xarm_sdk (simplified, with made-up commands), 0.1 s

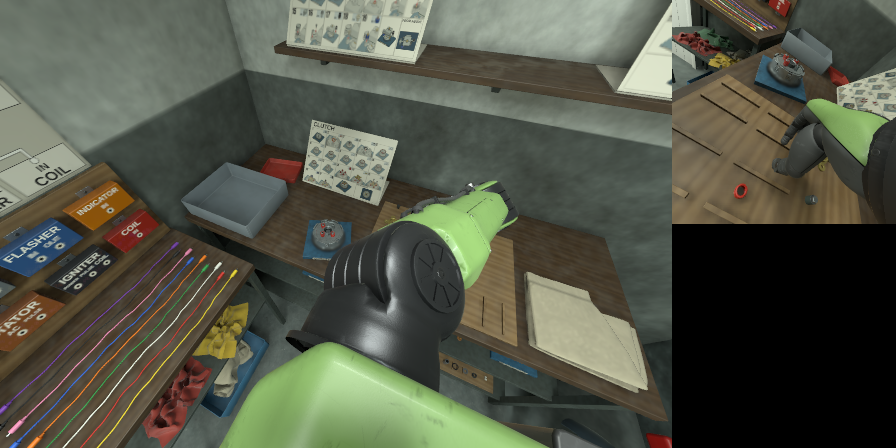R 19 -626 76, -1 7 -100, 100 3 -1, 15, tips 15 26 124, 15 67 126, 7 44 74, -10 40 66. Base. Head -66 52. Camera 80 -69 802, 25 -56 -79, -91 -41 0
arm.set_servo_cartesian([18.9, -625.6, 75.6, -179.5, -4.2, 91.9])
arm.set_gripper_position(129)
arm.move_thumb(14.9, 26.0, 124.1)
arm.move_index(14.9, 67.3, 125.6)
arm.move_middle(6.5, 43.9, 73.9)
arm.move_ring(-9.7, 40.2, 65.6)
base.move(0.0, 0.0, 0.0)
head.move(-66.0, 52.1)

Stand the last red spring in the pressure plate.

arm.set_servo_cartesian([-20.3, -614.0, 66.3, -179.9, -3.2, 92.4])
arm.set_gripper_position(124)
arm.move_thumb(15.0, 26.0, 124.1)
arm.move_index(14.8, 67.4, 124.8)
arm.move_middle(6.3, 43.9, 73.4)
arm.move_ring(-9.8, 40.2, 65.7)
